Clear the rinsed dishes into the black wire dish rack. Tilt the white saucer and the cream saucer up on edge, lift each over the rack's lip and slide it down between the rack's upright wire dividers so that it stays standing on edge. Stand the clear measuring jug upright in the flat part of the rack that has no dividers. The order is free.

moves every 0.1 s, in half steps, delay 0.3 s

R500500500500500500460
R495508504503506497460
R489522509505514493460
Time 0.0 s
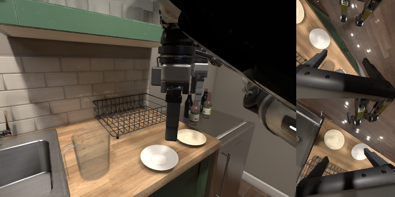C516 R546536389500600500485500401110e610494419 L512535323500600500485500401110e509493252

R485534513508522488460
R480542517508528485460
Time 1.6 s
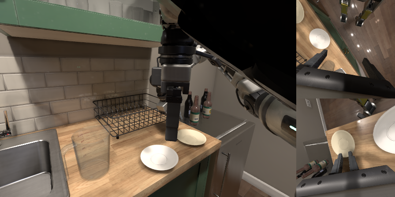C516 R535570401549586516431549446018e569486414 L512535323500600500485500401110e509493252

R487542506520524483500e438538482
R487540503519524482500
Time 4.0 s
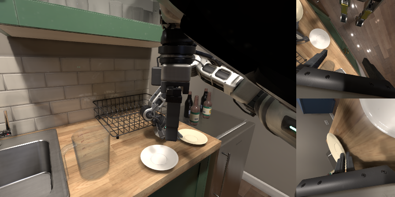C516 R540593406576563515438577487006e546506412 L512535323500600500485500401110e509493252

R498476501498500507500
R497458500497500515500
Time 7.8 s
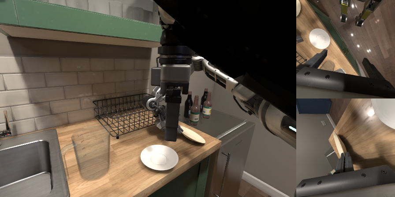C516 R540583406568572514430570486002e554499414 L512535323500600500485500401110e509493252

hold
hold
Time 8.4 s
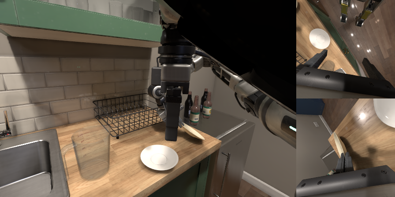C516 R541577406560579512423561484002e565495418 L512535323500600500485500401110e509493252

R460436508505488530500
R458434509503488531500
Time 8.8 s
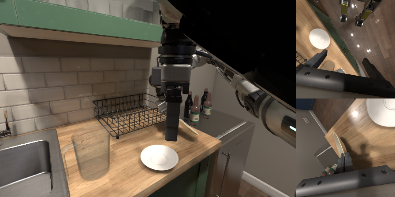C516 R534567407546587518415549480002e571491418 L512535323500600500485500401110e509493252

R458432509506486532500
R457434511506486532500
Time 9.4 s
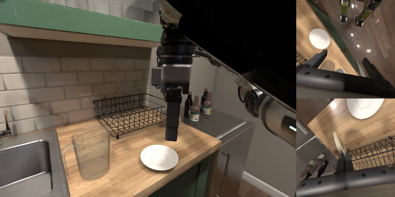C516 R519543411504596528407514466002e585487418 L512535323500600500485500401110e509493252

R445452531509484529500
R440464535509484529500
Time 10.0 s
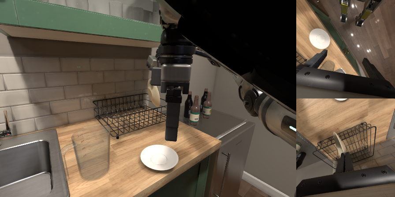C516 R502529420469589533413488451002e588488419 L512535323500600500485500401110e509493252

R424526562509482526500
R426528565507482523500
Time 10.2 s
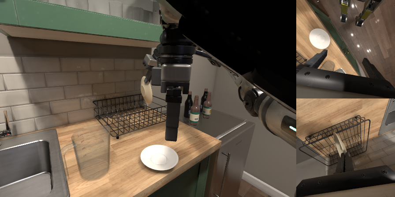C516 R494528426457583535419482445002e588491420 L512535323500600500485500401110e509493252

R428528566505484522500
R432526568504486517500
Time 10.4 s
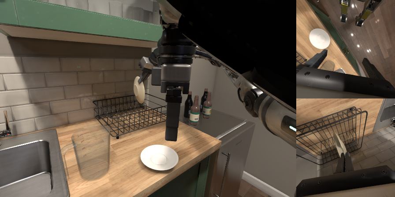C516 R486531432447577534425476438002e587494422 L512535323500600500485500401110e509493252

R436522567502488512500
R448520557500492506500
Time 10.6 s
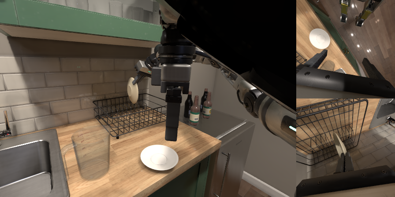C516 R478534440438572532432471433002e585498424 L512535323500600500485500401110e509493252

R462518542498494504500
R480508522
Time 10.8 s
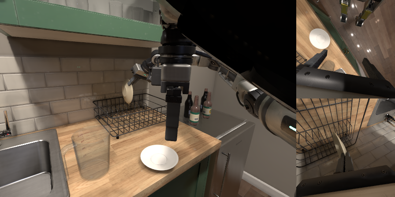C516 R471537447433568530437468429002e581500425 L512535323500600500485500401110e509493252

hold
hold
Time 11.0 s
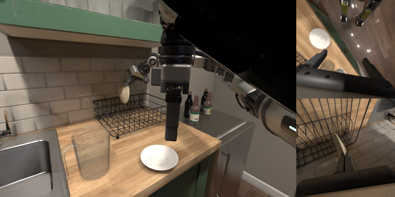C516 R466539453431567527439467428002e575501424 L512535323500600500485500401110e509493252

hold
R499518498500498503500
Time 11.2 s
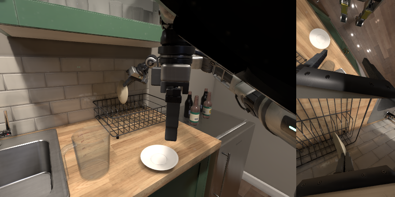C516 R464540455430567526440466427002e573502424 L512535323500600500485500401110e509493252

R499534498498496504500
R501544502498496504500
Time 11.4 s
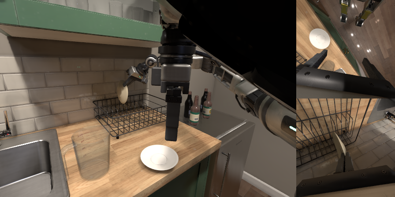C516 R464539455430566526440466427002e573502424 L512535323500600500485500401110e509493252

R503546500
R503548500498498501500
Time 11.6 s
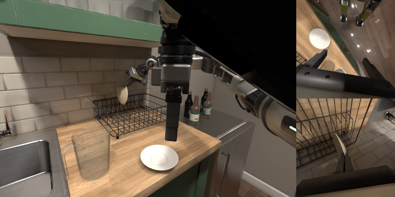C516 R464542455429566525441465427002e573503424 L512535323500600500485500401110e509493252

R500546500
R500544500e497518505
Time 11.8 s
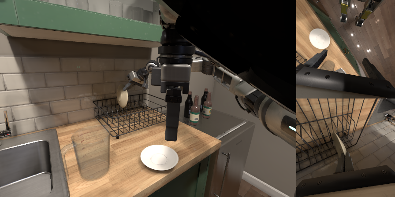C516 R464547455428565524443464426002e573505425 L512535323500600500485500401110e509493252

R499540498
R499532498
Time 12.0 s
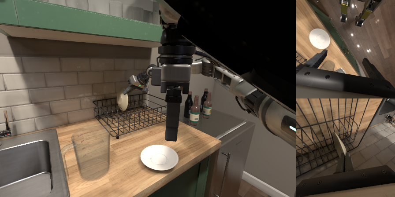C516 R464553455428565523443463426002e574507426 L512535323500600500485500401110e509493252

R499522498
R502510499
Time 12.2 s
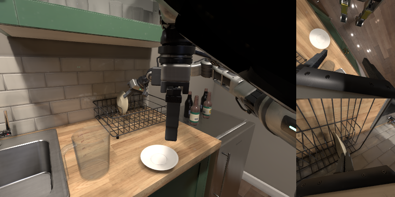C516 R464558455428565523443463426002e573509426 L512535323500600500485500401110e509493252

R500500500501500502500
R500498500
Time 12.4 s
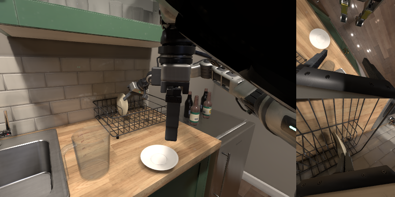C516 R464561455428565523443463426002e572510427 L512535323500600500485500401110e509493252

hold
R500500500500500500534
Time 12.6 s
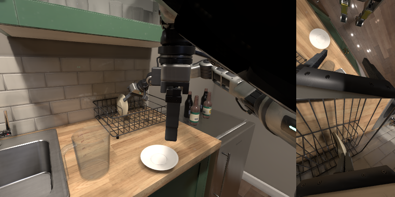C516 R464562455428565523443464426002e572510427 L512535323500600500485500401110e509493252

hold
hold
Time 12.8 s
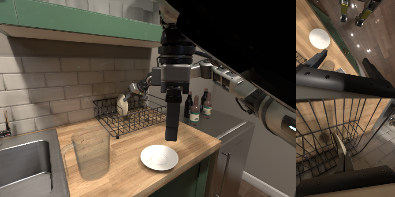C516 R464562455428565523443464426002e572510427 L512535323500600500485500401110e509493252

hold
R503498500
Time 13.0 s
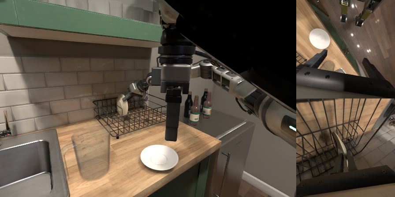C516 R464562455428565523444463426029e572510427 L512535323500600500485500401110e509493252

R515488496
R528476490
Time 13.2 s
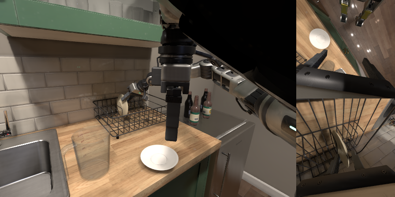C516 R464562455428565523444464426036e572510427 L512535323500600500485500401110e509493252

R535466470506492500500
R531464447510484499500
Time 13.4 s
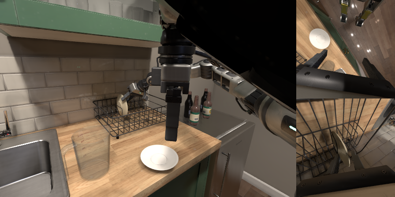C516 R464561455428565523443464426036e572510427 L512535323500600500485500401110e509493252

R512474422510480499500
R494486403509476498500
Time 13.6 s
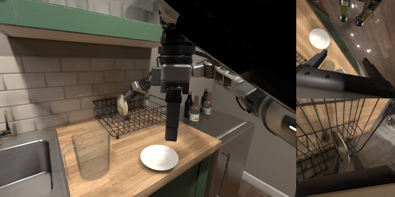C516 R468558453427565523444464425036e576510427 L512535323500600500485500401110e509493252

R485494395510474497500e489482493
R483496394509476498500e479480491
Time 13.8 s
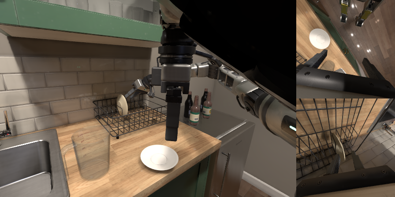C516 R471554446426564521450467420036e582510429 L512535323500600500485500401110e509493252

R485498392509476498500e474476488
R485498392509474498500
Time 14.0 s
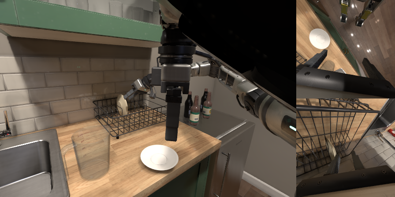C516 R469553435425564516457471415036e583509428 L512535323500600500485500401110e509493252

R485498392509474498500
R485502395509474498500
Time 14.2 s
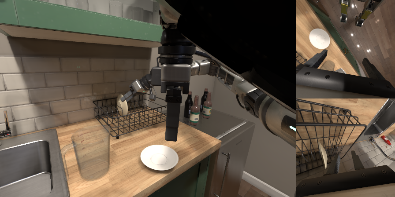C516 R468553423424564512465474410036e581507427 L512535323500600500485500401110e509493252

R485504395509474498500
R485506395510476499500
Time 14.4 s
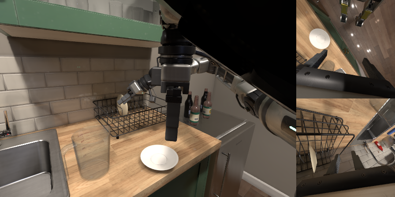C516 R466552411424564506474478406036e577504426 L512535323500600500485500401110e509493252

R484510398510476499500e449480470
R485516402509478498500
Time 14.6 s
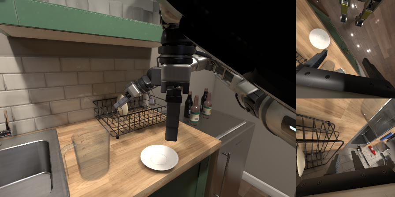C516 R463553396424565500485483403036e570498421 L512535323500600500485500401110e509493252

R488518421507482496500
R489516441506486498500
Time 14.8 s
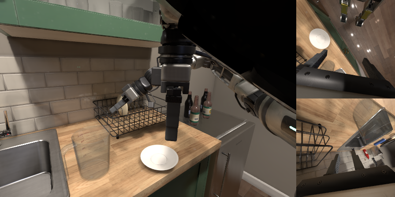C516 R462554387424565497492486401036e567496419 L512535323500600500485500401110e509493252

R494510468503492500500
hold
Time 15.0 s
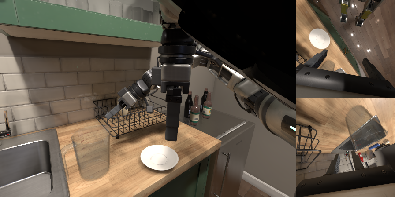C516 R460556375426567492501490401036e559493414 L512535323500600500485500401110e509493252

hold
hold
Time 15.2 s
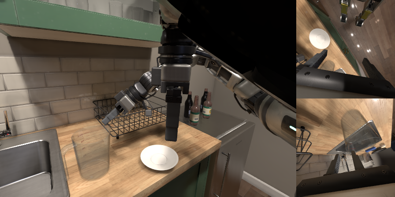C516 R459557372426567491504491400036e557493413 L512535323500600500485500401110e509493252

R485514497
R468528496
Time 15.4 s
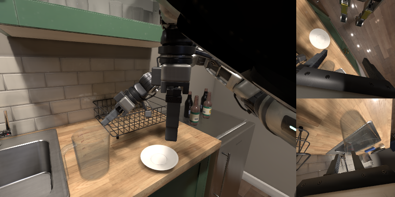C516 R459557371426567491504491400036e556493412 L512535323500600500485500401110e509493252

R459534495
R459534495
